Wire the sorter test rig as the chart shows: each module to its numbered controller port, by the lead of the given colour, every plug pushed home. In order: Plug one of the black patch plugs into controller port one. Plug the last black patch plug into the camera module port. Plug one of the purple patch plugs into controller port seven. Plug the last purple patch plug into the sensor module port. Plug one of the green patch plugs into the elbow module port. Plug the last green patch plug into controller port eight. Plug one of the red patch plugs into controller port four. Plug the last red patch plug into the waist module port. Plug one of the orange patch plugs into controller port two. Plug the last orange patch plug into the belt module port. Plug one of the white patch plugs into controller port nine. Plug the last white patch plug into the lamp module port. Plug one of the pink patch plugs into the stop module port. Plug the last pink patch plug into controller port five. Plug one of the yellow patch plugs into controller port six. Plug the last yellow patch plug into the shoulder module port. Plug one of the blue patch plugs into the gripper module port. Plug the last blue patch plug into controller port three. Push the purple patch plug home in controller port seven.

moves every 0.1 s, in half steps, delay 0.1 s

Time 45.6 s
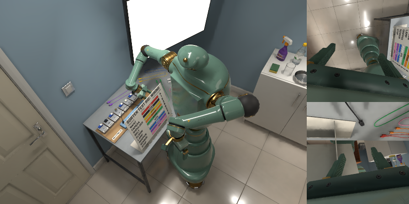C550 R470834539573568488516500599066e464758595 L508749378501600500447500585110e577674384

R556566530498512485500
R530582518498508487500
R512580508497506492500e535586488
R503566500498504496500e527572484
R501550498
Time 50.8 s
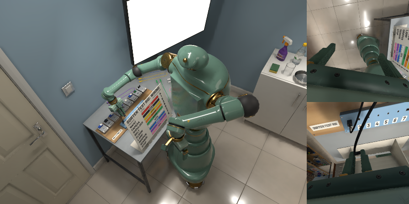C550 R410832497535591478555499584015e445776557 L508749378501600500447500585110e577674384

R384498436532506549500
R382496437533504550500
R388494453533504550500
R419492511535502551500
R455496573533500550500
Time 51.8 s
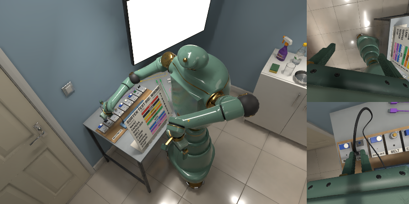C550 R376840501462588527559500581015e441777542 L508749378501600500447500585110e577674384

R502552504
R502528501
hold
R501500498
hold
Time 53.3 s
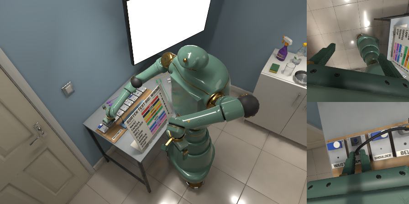C550 R376856502462589527559501581015e444782536 L508749378501600500447500585110e577674384

R500512500
hold
hold
hold
hold
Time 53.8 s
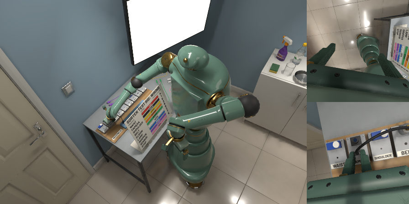C550 R376857502462588527559500581015e444782535 L509749378501600500447500585110e577674384

hold
R500512500
R500514500
R500518500
R500516500
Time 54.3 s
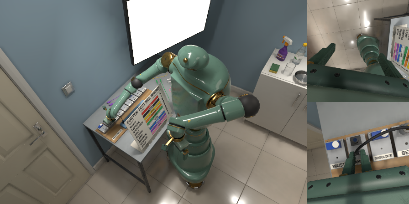C550 R376857502462588527559500581015e444782535 L509749378501600500447500585110e577674384

hold
hold
hold
R500506500
R500498500497500497517
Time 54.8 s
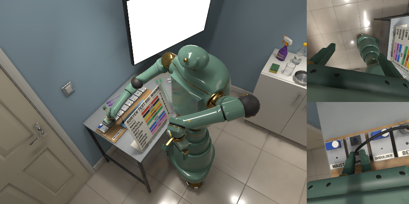C550 R376858502462588528559500581015e445782534 L509749378501600500447500585110e577674384

hold
R499496502
R502496501500500500500
R502496501
R504492498e496492505
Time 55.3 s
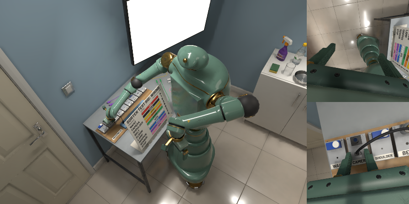C550 R376857502463589527559501581032e444782535 L508749378501600500447500585110e577674384

R508482494
R515464489
R522448487500500500492
R526422483
R532402475501496498500
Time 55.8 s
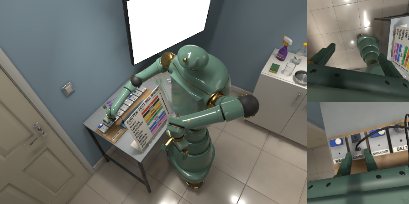C550 R379850500462589527559501581027e443780539 L508749378501600500447500585110e577674384

R544406464503480500500
R552428455503468503500e493484526
R538460469502476501500e495490515
R515486489501490498500
hold
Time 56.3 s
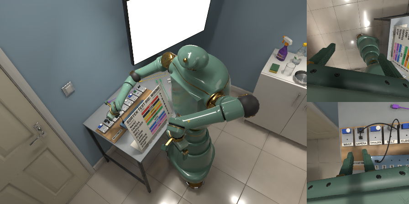C550 R389831491457588521546501589024e442777547 L508749378501600500447500585110e577674384

hold
B500500499
B498499492
B495497481
B492494467
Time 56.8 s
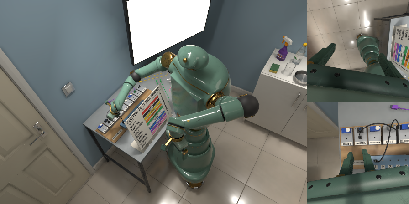C550 R390830493458588521545500589024e443777548 L507749378501600500447500585110e577674384

B489492455
R500500503 B486490444
B484489435
B482488428
B481487425
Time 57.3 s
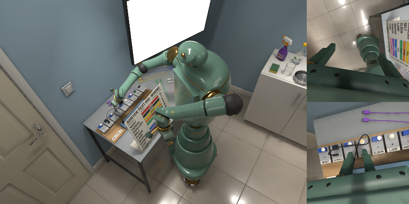C550 R396830528462588528560500580024e458777572 L492749394501600500463500593110e561674388

B481487425
B481488426
B482489430
B484489438
B487491448
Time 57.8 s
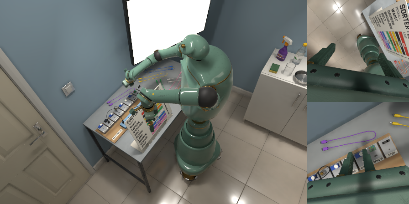C550 R419830578471588537579500561024e490777605 L474749424501600500490500599110e539674399

B490493459
B493495472
B496497486
hold
hold
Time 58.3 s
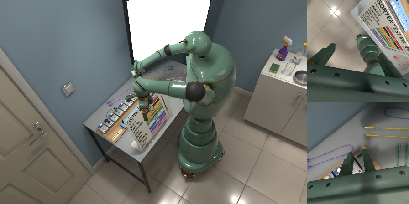C550 R434830600477588541587500550024e508777617 L469749440501600500503500600110e529674406

R496542486502480501500 B500500500
R490584478502464501500
R481606491502470501500
R468606512502484501500
R457584529
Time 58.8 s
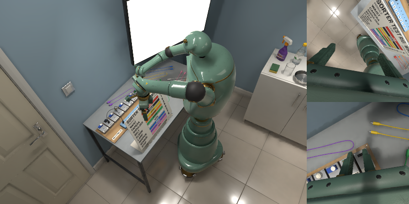C550 R432845598470588537577500563024e510781614 L469749440501600500503500600110e529674407

R450554536
R453524536
R461506530
R477498517
hold
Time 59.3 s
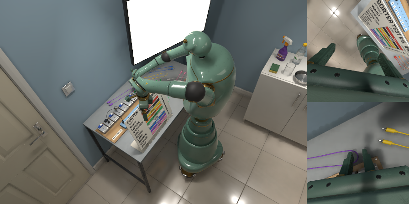C550 R421858605469588537576499565024e502782603 L469749440501600500503500600110e529674406

hold
R500498500
R500500500500500500496
R500508497
R502516494
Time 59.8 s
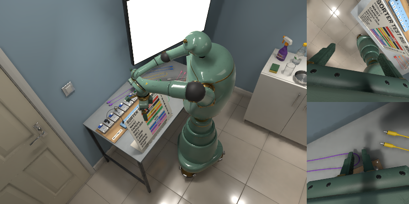C550 R419858607469588537575499566020e502782603 L469749440501600500503500600110e529674406

R504528493
R504536493
R502536491
R502530494
R501522498
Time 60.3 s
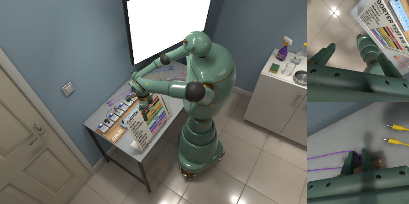C550 R420866605469588537575499566020e500784597 L469749440501600500503500600110e529674406

R502516501
R502508501
hold
hold
R500500500500500500480
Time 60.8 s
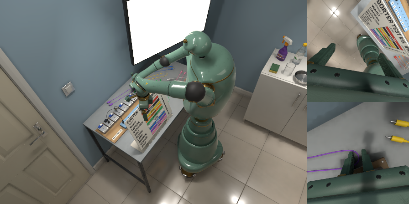C550 R420869605469588537575500566020e500785593 L469749440501600500503500600110e529674406

hold
hold
hold
hold
hold
R495476496
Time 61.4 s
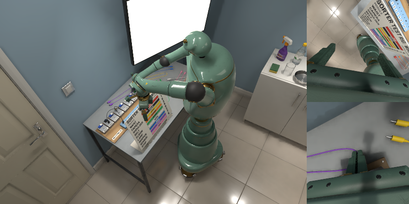C550 R420870605468588537575500566002e499785593 L469749440501600500503500600110e529674406

R489448488e499482531
R481420479
R478402470
R476392466497500497500
R476390466495498496500
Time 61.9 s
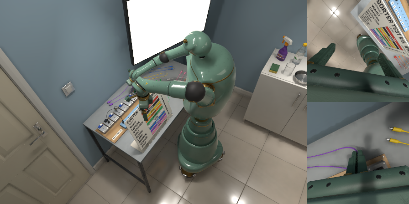C550 R416851600468588537575500566002e499781600 L469749440501600500503500600110e529674406

R476390463494496495500
R477392462492496493500e472458499
R476392461491494492500
R479390460492494491500
R483388461491494489500
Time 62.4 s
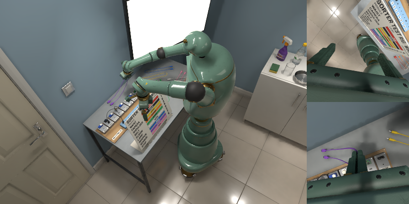C550 R410823590472591530572500569002e494771602 L469749440501600500503500600110e529674407

R490390462489492488500
R502390462488492490500
R513390464488492490500
R527390465489492488500e485448502
R540394466489492485500e489444509
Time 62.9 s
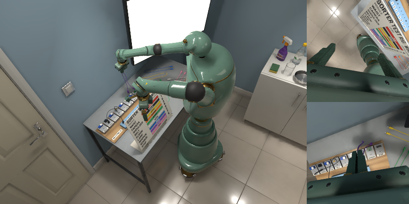C550 R410794580479596519567501574002e487759598 L469749440501600500503500600110e529674407

R560410462489492485500e499452523
R576426455488492487500e507446541
R594456452489492485500e518448553
R607480450489492482500e524458552
R613500450489492482500e526464549
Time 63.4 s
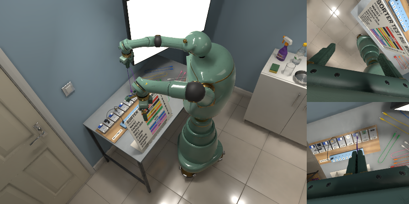C550 R429775569488599509561500579002e488746607 L469749440501600500503500600110e529674406

R613508450489492482500e526474544
R612518454490492484500e524494534
R611530461490492484500e522510527
R610542465492494485500e523520528
R604548471492494488500e523532523
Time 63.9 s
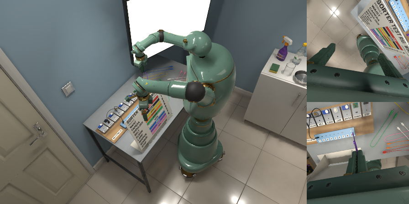C550 R458780558500600500555500583002e494742618 L469749440501600500503500600110e529674406

R593548478494496489500
R578544483495496490500
R561536487497498492500
R545526488497498495500
R524514494
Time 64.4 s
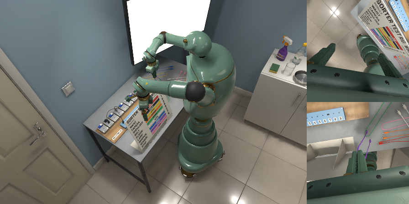C550 R479791553508600496552500585002e499749622 L469749440501600500503500600110e529674406

R510504498
R503500500
hold
hold
hold
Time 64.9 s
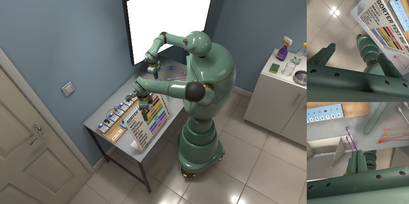C550 R481792552508600495552500586002e500750623 L469749440501600500503500600110e529674406

hold
hold
hold
hold
hold
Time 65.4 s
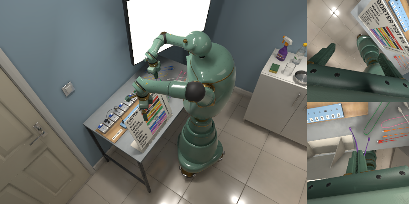C550 R481792552508600495552500586002e500751623 L469749440501600500503500600110e529674406

hold
hold
hold
hold
hold
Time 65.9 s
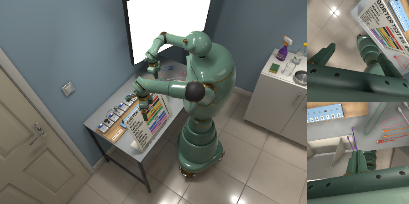C550 R481792552508600495552500586002e500751623 L469749440501600500503500600110e529674406

hold
hold
hold
hold
hold
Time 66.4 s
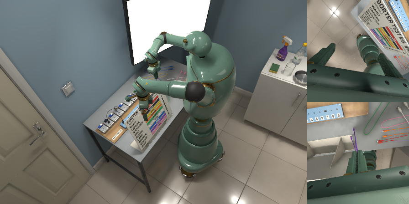C550 R481792552508600495552500586002e500751623 L469749440501600500503500600110e529674406

hold
hold
hold
hold
hold
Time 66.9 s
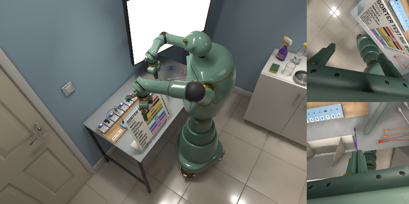C550 R481792552508600495552500586002e500751623 L469749440501600500503500600110e529674406

hold
hold
hold
hold
hold
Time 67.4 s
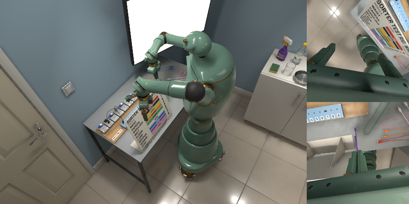C550 R481792552508600495552500586002e500751623 L469749440501600500503500600110e529674406

hold
hold
hold
hold
hold
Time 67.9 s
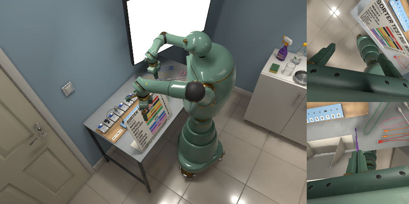C550 R481792552508600495552500586002e500751623 L469749440501600500503500600110e529674406

hold
hold
hold
hold
hold
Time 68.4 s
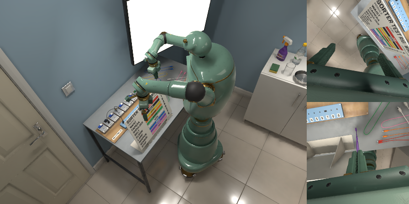C550 R481792552508600495552500586002e500751623 L469749440501600500503500600110e529674406

hold
hold
hold
hold
R503500518
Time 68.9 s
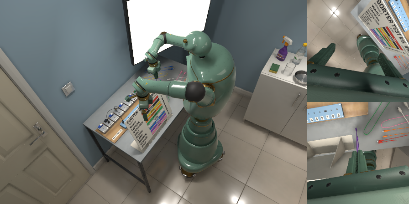C550 R481792552508600495552500586002e500751623 L469749440501600500503500600110e529674406

R507504541502500501500e530506529
R516518561503500505500e551516542
R523534571506500508500
R533548566506502508500
R538558557506502508500
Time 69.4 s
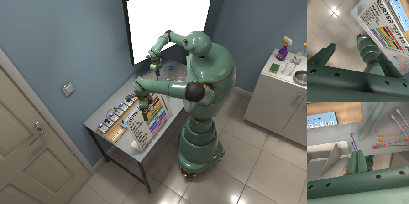C550 R484798566504600498552500586002e510753631 L469749440501600500503500600110e529674406

R539562553506500511500
R539562553506500511500
R539564553506500511500
R539564553506500511500
R539566550508502512500
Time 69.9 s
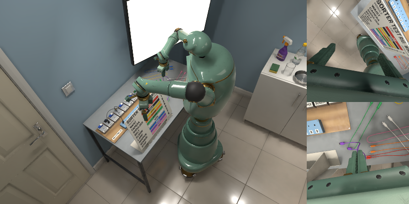C550 R494815580495600503552500585002e531756641 L469749440501600500503500600110e529674406

R536568547508502512500
R534568546508500512500
R533568547508500512500
R533570544506500511500
R531572543506500511500
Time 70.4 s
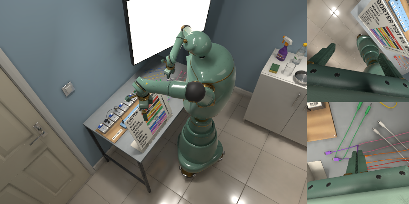C550 R503832592485598510553500585002e546753645 L469749440501600500503500600110e529674406

R530572542506502511500
R528574541506502511500
R528576538506500508500
R526576534506500508500
R523568528505500507500
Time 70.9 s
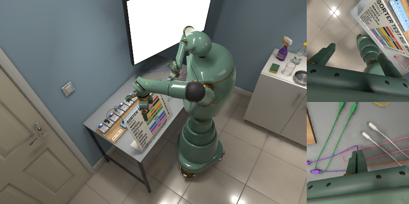C550 R512854603476596516554499584002e551756645 L469749440501600500503500600110e529674406

R520560523
R514548517500500503500
R509534511
R506518505
hold
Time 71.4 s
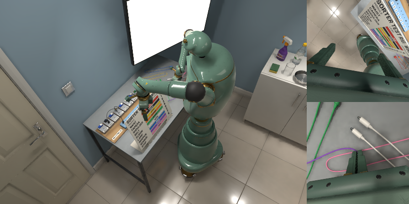C550 R516868608472595517554500584002e552762644 L469749440501600500503500600110e529674406

hold
hold
hold
hold
hold
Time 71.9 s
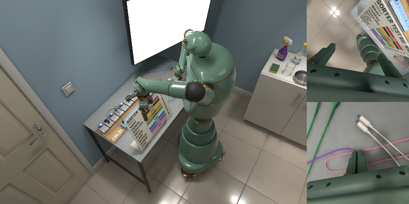C550 R516868608473595517554500584002e552763643 L469749440501600500503500600110e529674406

hold
hold
hold
hold
hold
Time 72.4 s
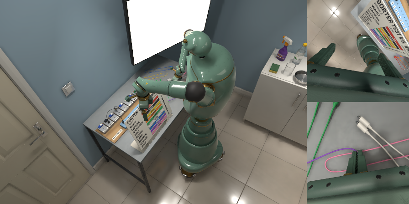C550 R516868608472595517554500584002e552763643 L469749440501600500503500600110e529674406

hold
hold
hold
hold
hold
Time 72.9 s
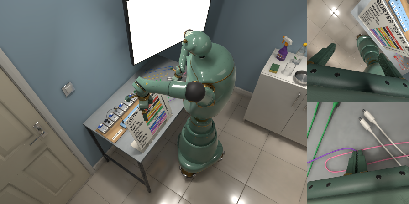C550 R516868608472595517554500584002e552763643 L469749440501600500503500600110e529674406

hold
hold
hold
hold
hold
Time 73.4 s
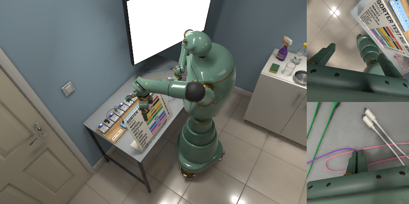C550 R516868608472595517554500584002e552763643 L469749440501600500503500600110e529674406

hold
hold
hold
hold
hold
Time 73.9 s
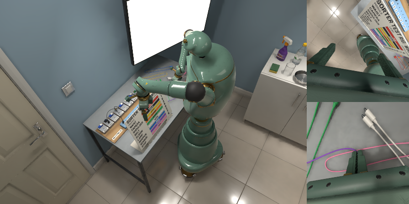C550 R516868608472595517554500584002e552763643 L469749440501600500503500600110e529674406

R500500500500500500518
hold
hold
hold
R500494500
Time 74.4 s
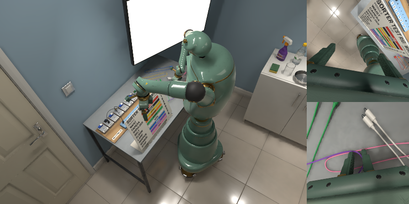C550 R516868608473595517554500584020e552763643 L469749440501600500503500600110e529674406

R500482500
R501470498500500500540
R508458494500502497540
R509446487497510495528
R498432472488526484500
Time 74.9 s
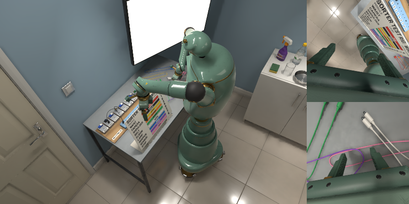C550 R517861607474595517555500583060e553758645 L469749440501600500503500600110e529674406

R484430457478540473500
R465448446471544469500
R449470443467546471500
R442482444464548474500
R441484446462548477500
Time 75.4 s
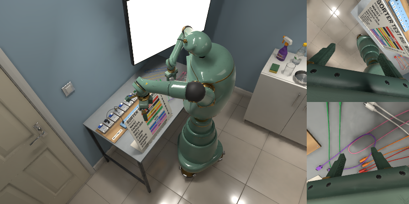C550 R508847595500600500582500558066e548755645 L469749440501600500503500600110e529674407

R444484443460546482500
R446480443459546486500
R452476440458548490500
R457472436457548492500
R466466433456548496500
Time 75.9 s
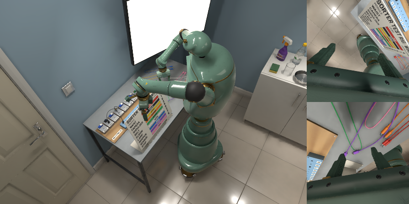C550 R494842580507592461598500517066e542760643 L469749440501600500503500600110e529674406

R471464430457546500500e507494504
R475472425456546504500
R478492428457546507500
R485530444458546511500
R488560465460544516500
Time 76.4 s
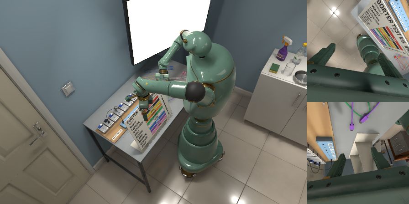C550 R487836563486572432598500479066e544762643 L469749440501600500503500600110e529674406

R489574485466540515500
R494574498477532512500
R502564504489518506500
R503546503
R503524500500502503500
